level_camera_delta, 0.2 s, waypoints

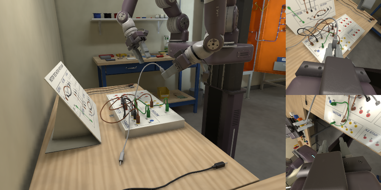R 4 115 927, 43 82 -37, -62 57 54, 40. L 94 166 773, -66 61 44, 54 -2 84, 12. Base. Camera 1210, -1 31 95, 100 3 0

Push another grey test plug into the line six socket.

R500509492503500502500 L468518555501508501488 B500499500
